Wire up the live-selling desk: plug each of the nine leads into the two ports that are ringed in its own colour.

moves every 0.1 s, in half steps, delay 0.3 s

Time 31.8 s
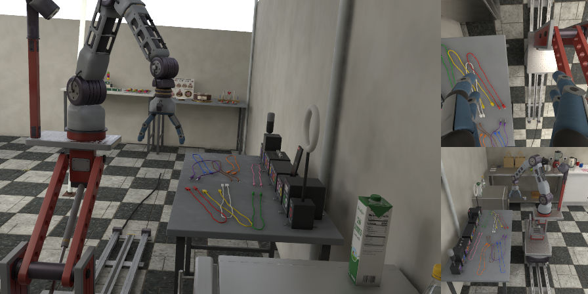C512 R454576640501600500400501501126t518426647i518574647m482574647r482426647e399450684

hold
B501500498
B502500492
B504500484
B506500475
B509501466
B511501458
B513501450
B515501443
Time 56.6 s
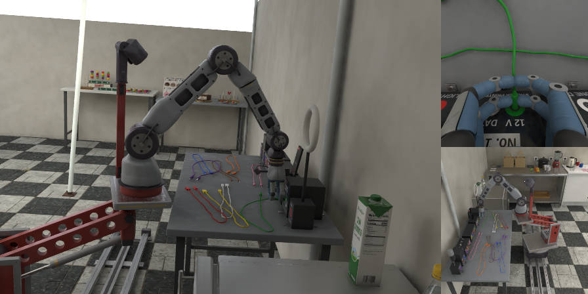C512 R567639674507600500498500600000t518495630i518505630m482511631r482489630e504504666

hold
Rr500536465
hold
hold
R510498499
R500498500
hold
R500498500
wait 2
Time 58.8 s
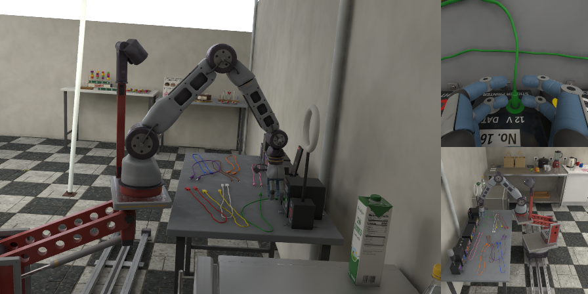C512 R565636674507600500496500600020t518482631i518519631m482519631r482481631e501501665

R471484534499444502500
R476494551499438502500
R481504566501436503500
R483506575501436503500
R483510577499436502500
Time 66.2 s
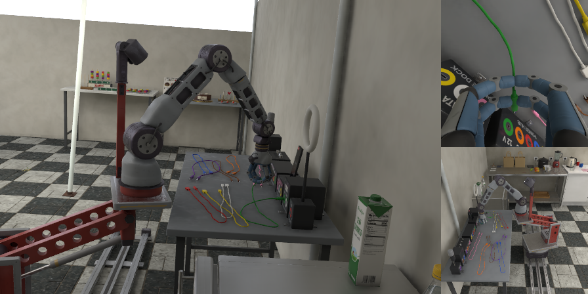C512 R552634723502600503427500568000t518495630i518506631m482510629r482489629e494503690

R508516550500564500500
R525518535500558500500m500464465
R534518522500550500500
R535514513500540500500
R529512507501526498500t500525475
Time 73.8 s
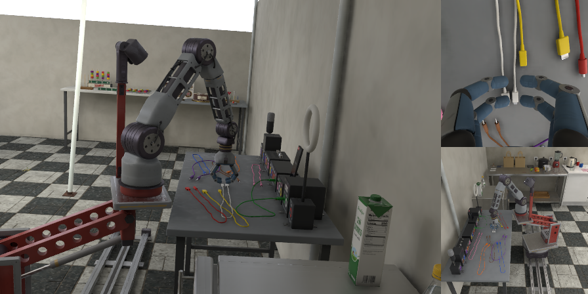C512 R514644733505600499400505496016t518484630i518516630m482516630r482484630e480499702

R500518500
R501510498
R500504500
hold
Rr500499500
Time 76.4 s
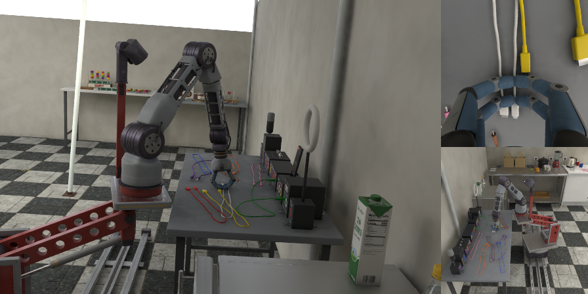C512 R514650733514599497401514495000t518493630i518505630m482508631r482492631e480501706

R500470500i500487492
Ri500487492m500484490r500516490
Rt500509494i500486491m500483489r500517489
R500500500i500486490m500482488r500518488
Ri500485490
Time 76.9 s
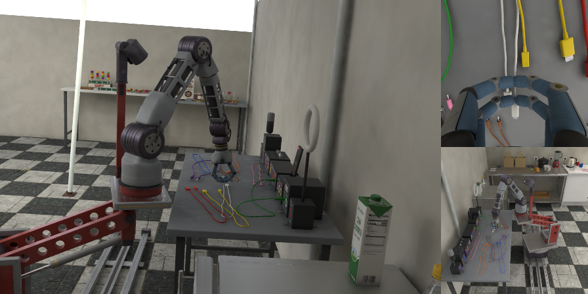C512 R514641733514599498401514495000t518494630i518504630m482508631r482492631e475496701

Rt501510493i500484489m500481487r500519487
Rm500480486r500520486
Rt500511492i500483488
Ri500482487m500479485r500521485
Rt500512491m500478484r500522484
Ri500481486m500477483
Rt500513491r500523483
Ri500480485m500476482
Rt500514490i500479484m500476481r500524481
Rm500475481r500525481
Rt500514489i500478483m500474480r500525480
Rt500515489i500477482m500474479r500526480
Ri500477481m500473478r500527478
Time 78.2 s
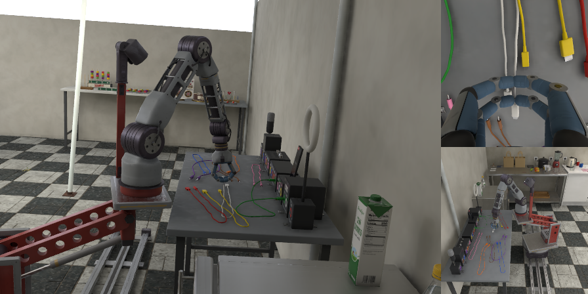C512 R514641733514599497401514495000t519495629i518504630m482508631r482492631e475496701

Rt500516488i500476481
R505492496498510499500i500476480m500472477
R513482492498522499500t500516487i500475479m500471476r500528476
R521474485497538501500t500517487r500529476
R530470479497550501500t500517486i500474478m500470475r500529475
R541470469496562500500i500473477m500470474r500530474
R550474459496568500500t500518485i500473476m500469473
R556482450496572502500m500469472r500531473
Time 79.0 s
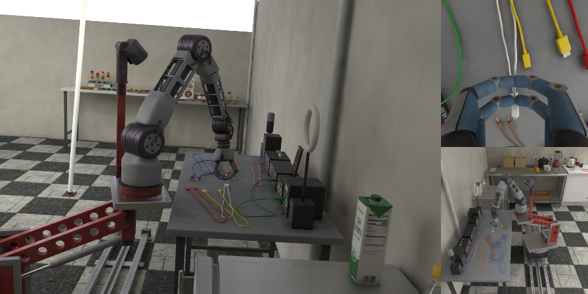C512 R518637730512599493403514518000t518495629i518504630m482508631r482492631e475495698

R559490445496572502500t500519485i500472475r500532472
R563498443496572502500t500519484i500471474m500468471r500532471
R565502444496572502500i500471473m500468470r500532470
R566506450495572504500t500520483i500470472m500467469r500533469
R566510457497572505500m500467468
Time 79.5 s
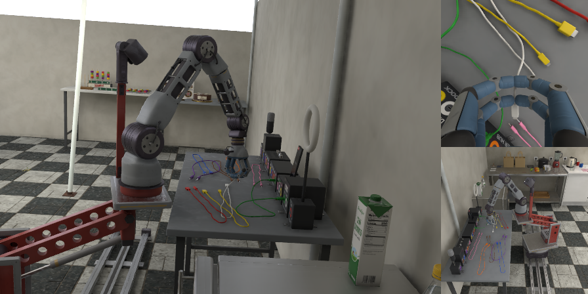C512 R532633718504599485431514571000t518495629i518504630m482508631r482492631e483496693

R563516469498566503500t500521482i500470471m500466467r500534468
R557516478499560502500i500469470r500534467
R550516489499548502500t500521481i500469469m500465466r500535466
R543514492499536502500i500468469m500465465
R533512497499520502500t500522480i500468467m500465464r500535464
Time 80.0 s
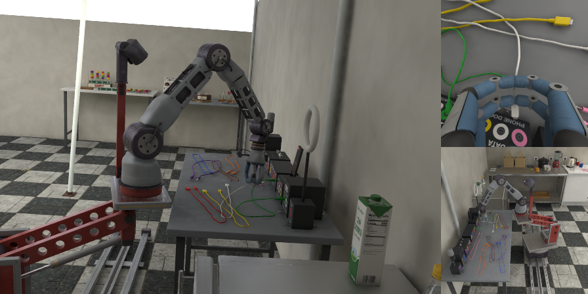C512 R549636708489598485486514598000t518495629i518504629m482508631r482492631e497504688

R524510499i500467467m500464463r500536464
R516506501t501523479i500467466m500464462r500536463
Rt501523479r500536462
Ri500466464m500463460r500537461
Rt499523478r500537460
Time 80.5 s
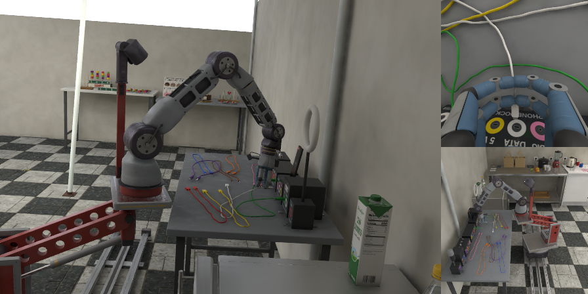C512 R555638707486598486498514599000t518495629i518504630m482508631r482492631e503510688

hold
R503500502
R512500503
R517500504
R518500502
R514500500
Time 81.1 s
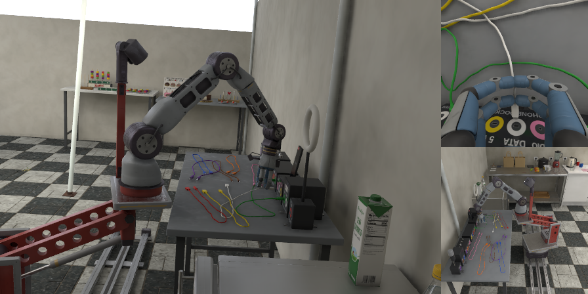C512 R556638708486598486498514599000t518495629i518504630m482508631r482492631e504510688

R513500499
R512500500
R514500500
R519500500
R525498502
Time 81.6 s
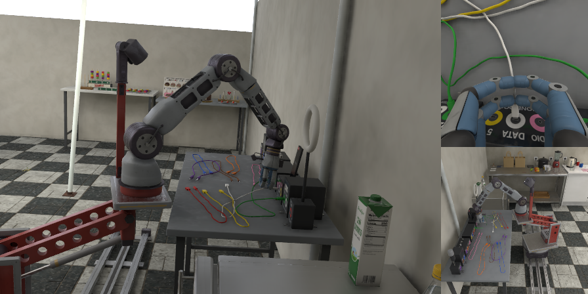C512 R559638708486598486498514599000t518495629i518504630m482508631r482492631e506512688

R525498502
hold
hold
hold
R509500501
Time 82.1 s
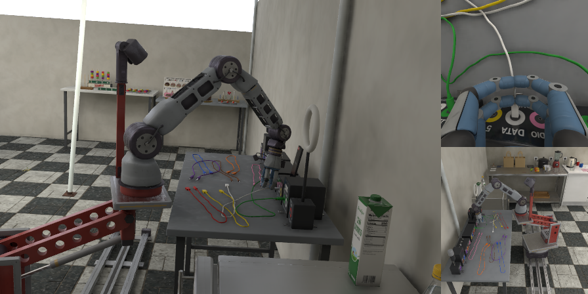C512 R561638708486598485498515599000t518495629i518504630m482508631r482492631e507513688

R500500500
R498498499
hold
R500500500
hold
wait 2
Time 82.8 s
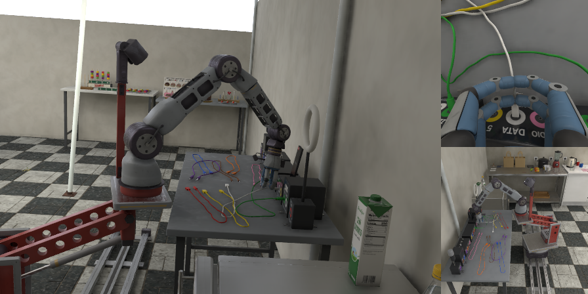C512 R561638708487598486498514599000t518495629i518504630m482508631r482492631e506513688

Rm500463461r500537461
R502500501t501516485i500474476m500471473r500529473
Rt501500496i500495493m500491491r500509491
Rt500487502i500513501m500509499r500491499
Rt500486502i500515501m500512499r500488499
R500498500t500489503i500514503m500514501r500486501
R494492498m500508501r500492501
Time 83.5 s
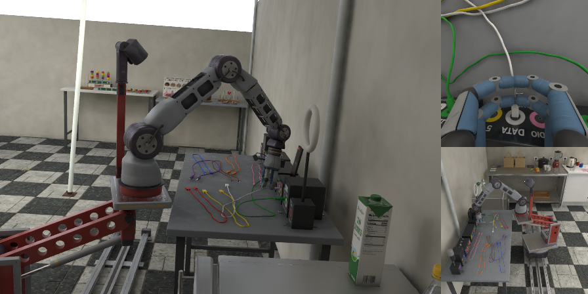C512 R561638708486598486498514599000t519493628i518504628m482508631r482492630e506513688

R488484500t500499500m500502501r500498501
R486476500503490499500m500499500r500501500
R486470500503478499500
R479470503504466498500
R467474510504454498500
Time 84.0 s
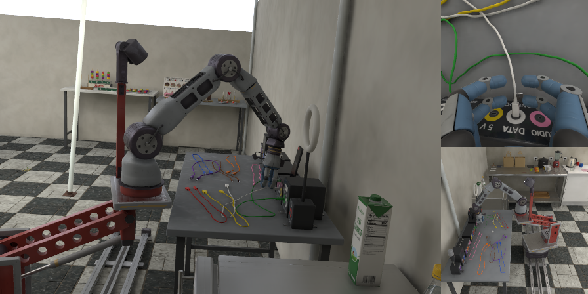C512 R560636708487598486498514599022t519481631i518519630m482520631r482480631e504510688

R455484521505444496500
R446494532507440497500
R439502539508438498500
R436506544508436498500
R435508549507436500500
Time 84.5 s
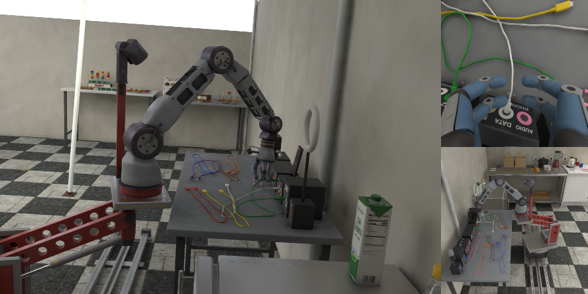C512 R552630711494599486462511592022t518481631i518519630m482520631r482480631e494502688

R435510549507436500500
R436512547508436503500
R435518546508436503500
R441524543507436504500
R446524539508438505500
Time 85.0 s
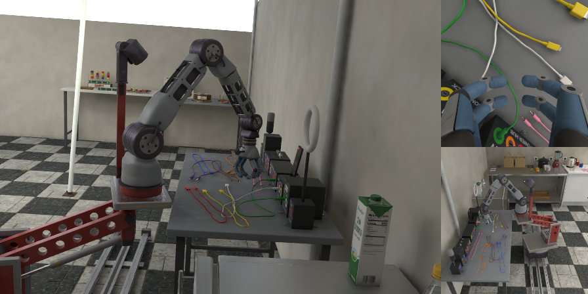C512 R534632723502600492416506554022t518481631i518519630m482520631r482481631e485497693

R458528532508442505500
R465528525507448504500
R476526518505458503500
R484520511502468504500
R491512506
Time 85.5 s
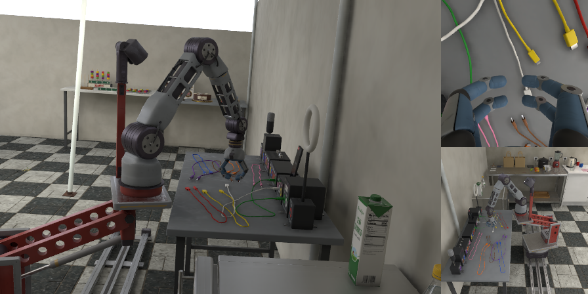C512 R523638732501600498400501510022t518481631i518519630m482520631r482481631e482498698

R496504502500494500500
R500500500
hold
hold
R499514497502500501500t500499500i500501500m500501500r500499500
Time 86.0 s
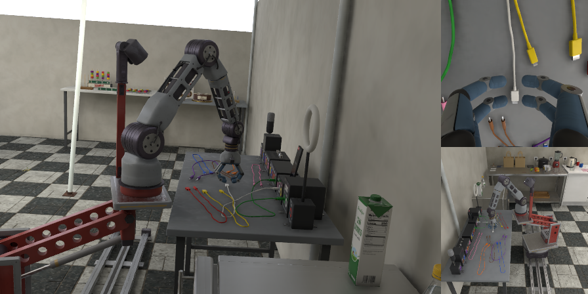C512 R520642734500600500400500491022t518481631i518519630m482520631r482481631e482499700

R499528497504500500500
R499538497506502502500
R499534497
R501528498503502499500
R500520500
hold
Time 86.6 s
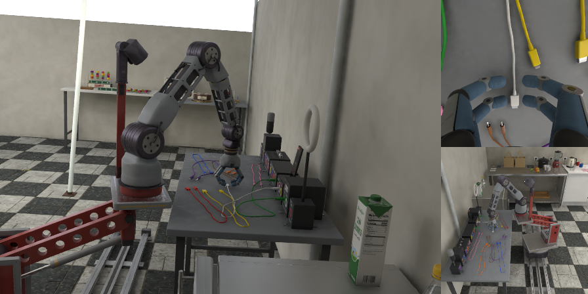C512 R520647733499600503400500491024t518480631i518520631m482520631r482480631e486502701

hold
hold
hold
Rt500502500i500498500m500498500r500502500
Rt500506500i500495500m500495500r500505500
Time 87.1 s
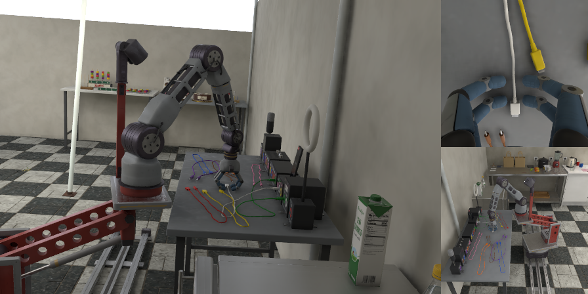C512 R520650733500600503400500492024t518480631i518520631m482520631r482480631e487504702

hold
Ri500495500m500495500r500505500
Rt500503500i500495500m500495500r500505500
Ri500495500m500495500r500505500
Rt500503500i500495500m500495500r500505500
Rt500503500i500495500m500495500r500505500
Rt500504500i500495500m500495500r500505500
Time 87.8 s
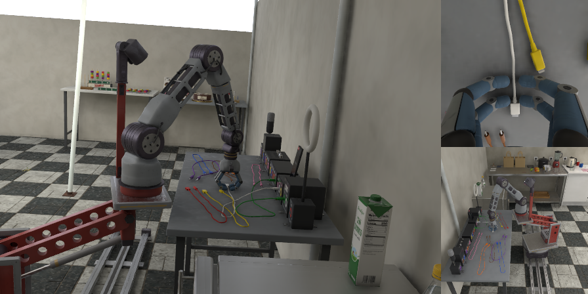C512 R520650733500600503400500492010t518487631i518513631m482514631r482486631e487504702

Rt500504500i500495500m500495500r500505500
Rt500504500i500496500m500498500r500502500
Rt500505500i500496500m500500499r500500499
R500502500t500505499i500494499
Rt500506499
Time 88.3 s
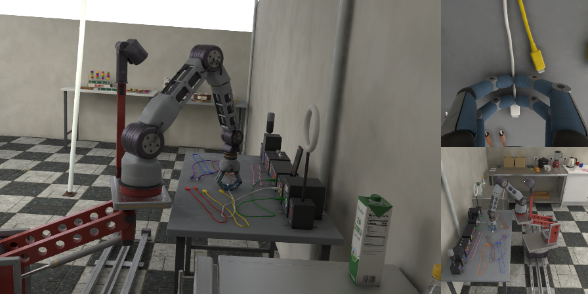C512 R520650733500600503400500492000t518491631i518506631m482508632r482492631e487504702

Rt500505496i500492495m500493496r500507496
Ri500491494m500492496r500508496
Rt500506495m500491496r500509496
Rt500507495i500490493m500490495r500510495
Ri500489493m500489495r500511495
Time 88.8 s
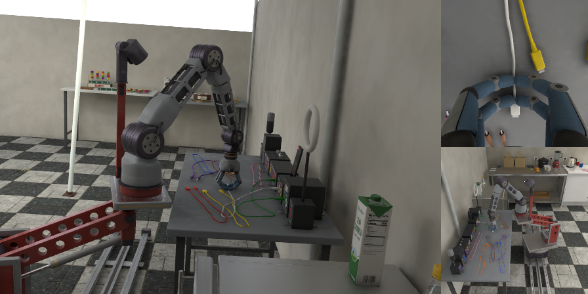C512 R520650733500600503400500492000t518492632i518506632m482509631r482491631e487504702

Rt500508494i500488492m500488493r500512493
R500494500t500509494i500487492
R499480497i500487491m500487492r500513492
R503458492500506500500t500510493i500486490m500486491r500514491
R507440485500516500500i500485490
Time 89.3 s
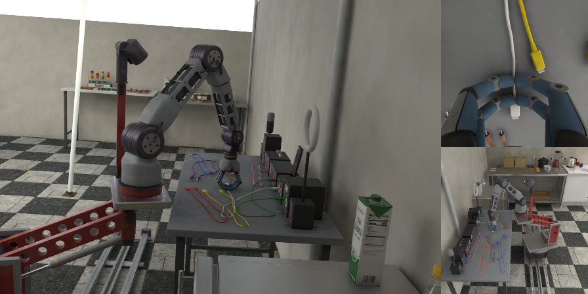C512 R520650733500600503400500492000t518492632i518506632m482508631r482492631e487504702

R515436467499532502500t500511492i500484489m500485490r500515490
R523442439497546501500m500484490r500516490
R530456412494558501500t500512491i500483488m500483489r500517489
R534472396494566501500i500482487m500483488
R537488388494572501500t500513491m500482488r500518488
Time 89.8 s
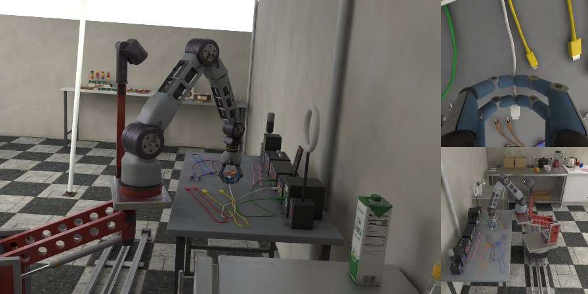C512 R522638729500600503400500507000t518492632i518506632m482508631r482492631e481496693

R537494384494574501500t500513490i500481486m500481487r500519487
R537496384496574502500i500480485m500481486r500520486
R537498384495572504500t500514490m500480486
R538500386495572504500t500515489i500479484m500479485r500521485
R540504387495572504500t500515488i500478483m500478484r500522484
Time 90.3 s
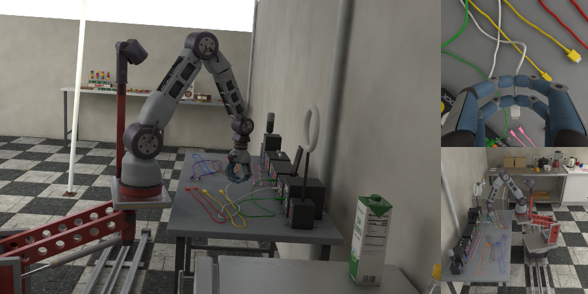C512 R532633699499600500425499567000t518493632i518506632m482508631r482492631e484492678

R543506390498570503500
R550510394498566503500t500516488i500477482m500477483r500523483
R554514413498554503500t500516487i500476481m500477482
R559520443498540503500t500517487i500475480m500476482r500524482
R557522470497526501500t500517486i500475479m500476481r500525481
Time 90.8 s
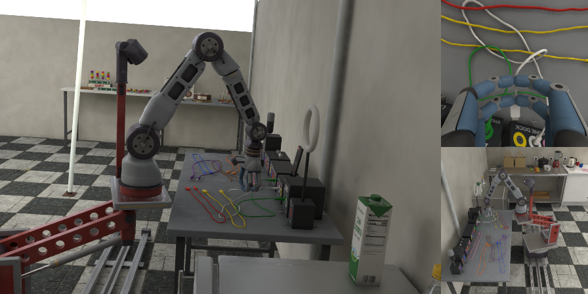C512 R541634673495600500472499596000t518493632i518506632m482508631r482492631e491494664

R549520487t500518485i500474478m500475480r500525480
R532512495r500526480
R514504500500500500500t500519485i500473477m500474479r500526479
Rt500519484i500472476m500473478r500527478
R500500500
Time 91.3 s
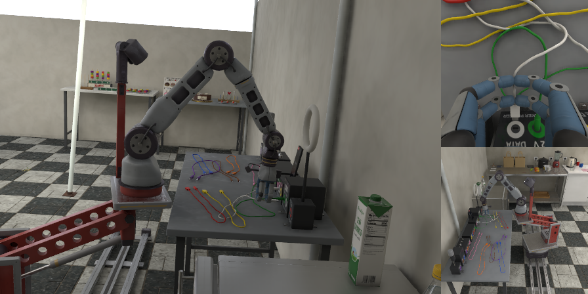C512 R554638662493600500498500600000t518493632i518506632m482508631r482492631e501501659

Rt500520483i500471475m500472477r500528477
Ri500471474m500472476r500528476
Rt500521482i500470473m500471475r500529475
hold
Ri500469472m500470474r500530474
Rt500522481i500469471m500470473r500530473
Rt500522480i500468470m500469472r500531472
Ri500468469m500469471
Rt500523480i500467469m500468471r500532471
Rt500523479i500467468m500468470r500532470
Rt500524478i500466467m500467469r500533469
Ri500466466
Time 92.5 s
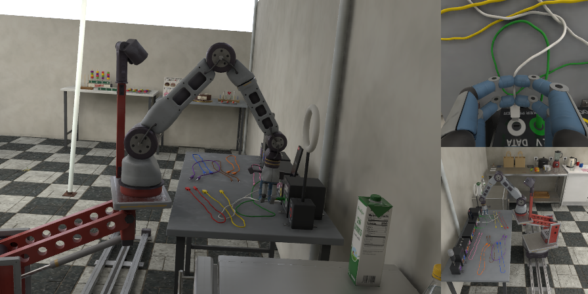C512 R555638662493600500498500600000t518493632i518506632m482507631r482492631e501502659

Rt500524477i500465465m500467467r500534467
Rt500525477i500465464m500466467
R506500502499500502500t500525476m500466466r500534466
R517500504497500508500i500464462m500465465r500535465
R523502505496500509500t501526475
R519502503i500464461m500465464r500535464
R513500501t500526474i500464460m500464463r500536463
R512500500t499526474i500463459m500464462r500536462
R512500500
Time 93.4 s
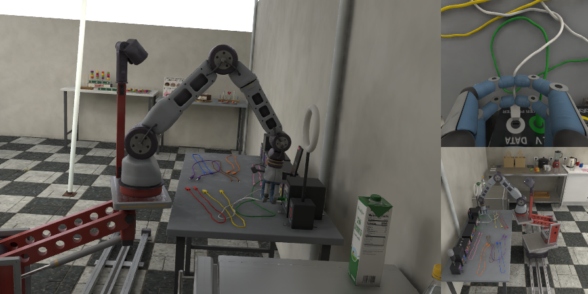C512 R558639663489599498498502600000t519493632i518506632m482507631r482492631e505505660

R512500500499500497500
R514500500t499526474
R519500500
R522500500
R523498501
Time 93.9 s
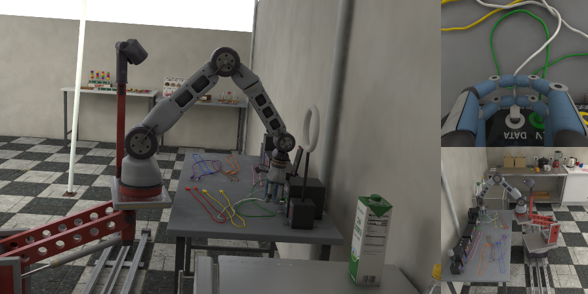C512 R561639663489599498499502600000t519494632i518506632m482507631r482492631e506505660

R521498501
hold
hold
hold
R509498501
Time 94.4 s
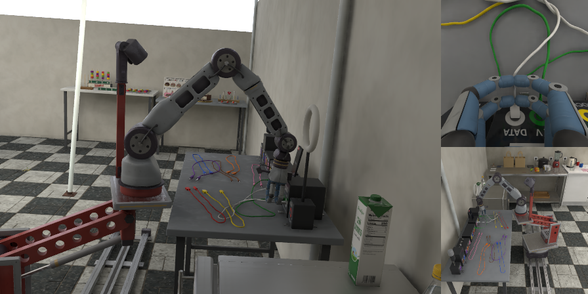C512 R562639663489599498499502600000t518494632i518505631m482507631r482492631e507506660

R500498500
hold
R500500500
hold
hold
Rt500524477i500466465m500466467r500534467
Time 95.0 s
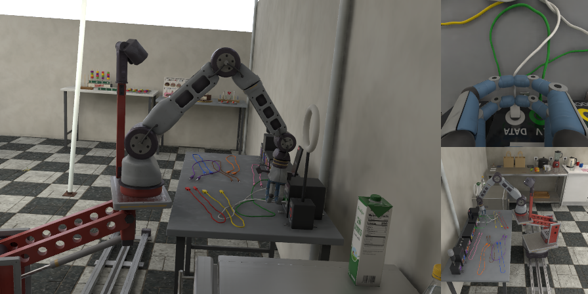C512 R562639663490599498499502600000t519494632i518505631m482507631r482492631e506506660

R502500501t500512488i500480482m500480483r500521483
Rt500497497i500502496m500500497r500500497
Rt500490499i500511499m500509500r500492500
Rt500490500i500513500m500510500r500490500
R500498500m500511501r500490501
R496486500t500498501i500504501m500505501r500493501
R488472500m500501500r500499500
R472458499t500501500i500499500m500498500r500502500
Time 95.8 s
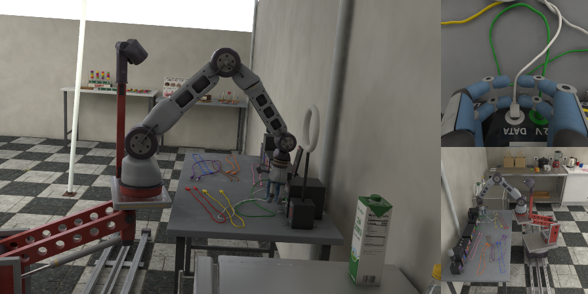C512 R562638663490599498499502600017t519484631i518516630m482516630r482484630e506506660

R455454499
R433452500
R422458499
R425466499
R442476501
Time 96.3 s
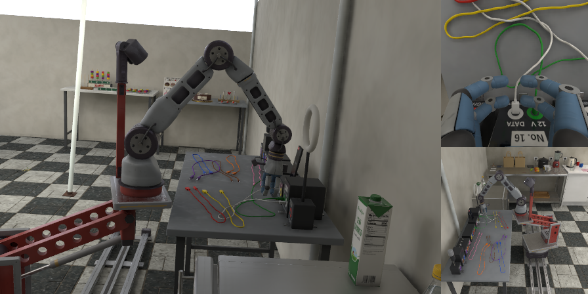C512 R554629663490599498499502600016t519484631i518516631m482516630r482484630e496497660

R468488501
R488496500
hold
R500500500
hold
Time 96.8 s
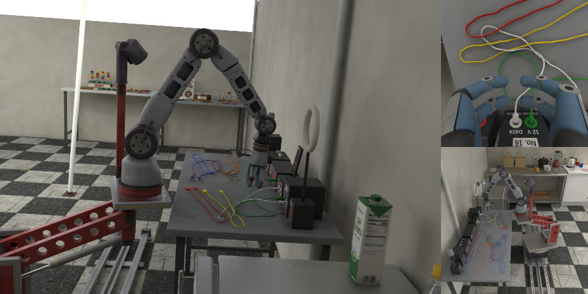C512 R542624663490599498498502600016t519484631i518516631m482516630r482484630e485491660

B500501500
B501505500
B503511500
B505518500
B507524500
B508530500
R500500500 B509536500
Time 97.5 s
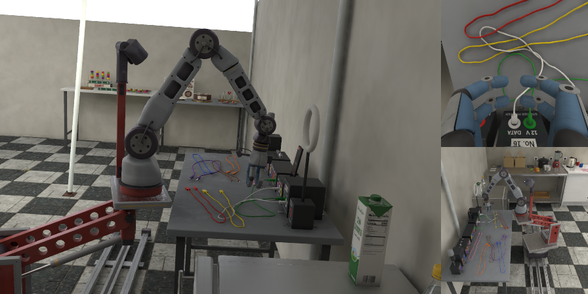C512 R541624667490599498498502600016t519484631i518516631m482516630r482484630e486491663

B511541500
B513546500
B514551500
B514556500
B516560499
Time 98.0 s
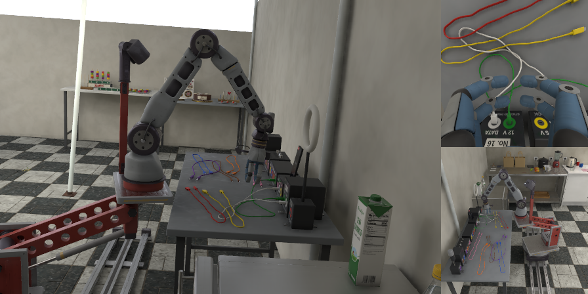C512 R541624683490599498498502600016t519484631i518516631m482516630r482484630e485491682

B517564499
B518567500
B518570500
B519573500
B520575500
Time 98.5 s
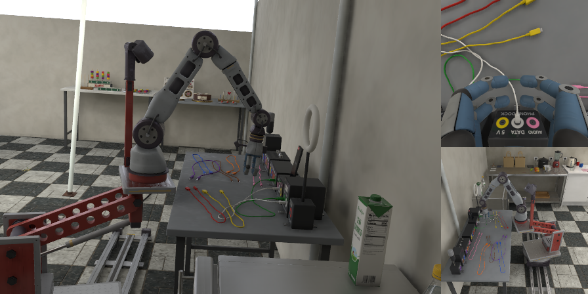C512 R540623717490599498499502600016t519484631i518516631m482516630r482484630e485491714

B521576500
B520577500
B520577500
B521577500
B521577499
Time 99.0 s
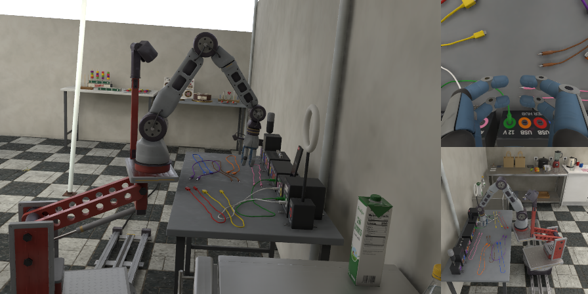C512 R540624752490599498499502600016t519484631i518516631m482516630r482484630e484491753

B520576499
B519574500
B519572500
B519570500
B518567500
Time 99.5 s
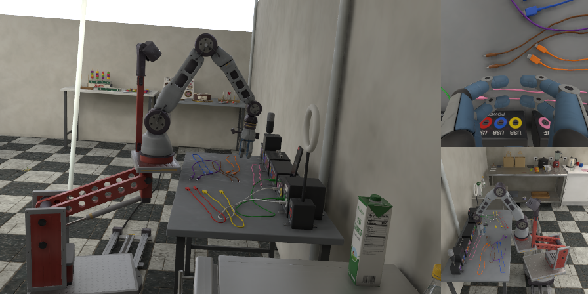C512 R540624791490599498499502600016t519484631i518516631m482516630r482484630e483491792

B516563500
B515559500
B514554500
B513550500
B512545500
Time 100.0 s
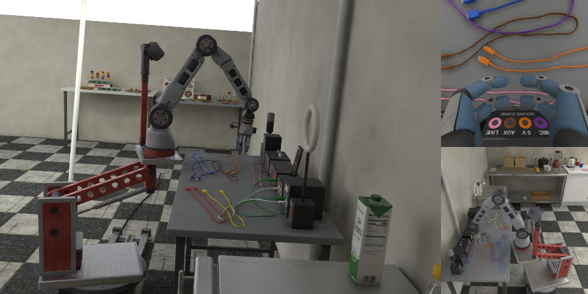C512 R539624826490599498499502600016t519484631i518516631m482516630r482484630e483491826

B511540500
B509534500
B507529499
B506523499
B505516500
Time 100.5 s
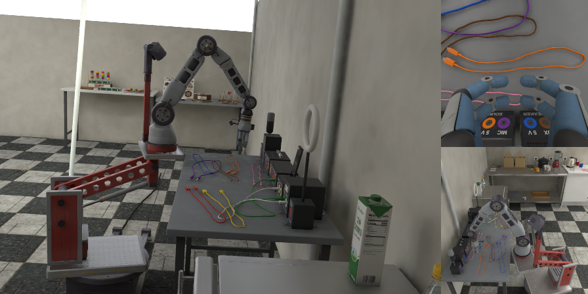C512 R538624850490599498499502600016t519484631i518516631m482516630r482484630e482491849

B503510501
hold
hold
hold
hold
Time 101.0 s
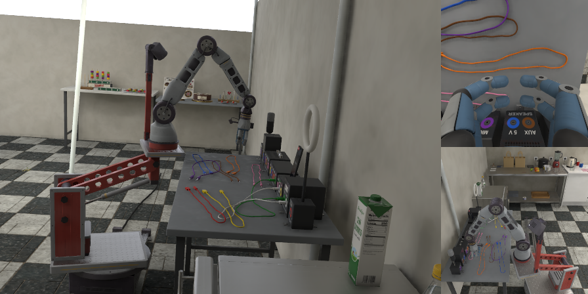C512 R538624860490599498499502600016t519484631i518516631m482516630r482484630e482491857

hold
E492499
E471497
E440494
E405490
E375486
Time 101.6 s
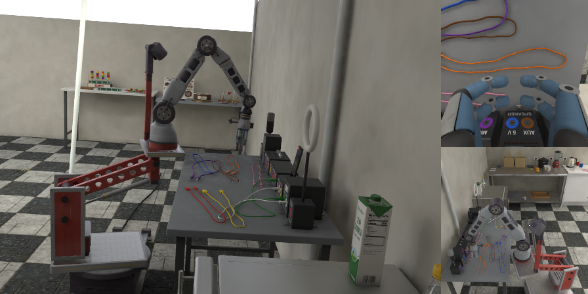C512 R538624860490599498499502600016t519484631i518516631m482516630r482484630e482491857

E352483
E339482
E338482
E348483
E369485
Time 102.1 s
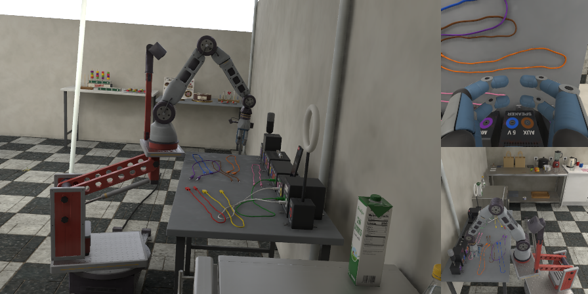C512 R538624860490599498499502600016t519484631i518516631m482516630r482484630e482491857

E399489
E435493
hold
hold
hold
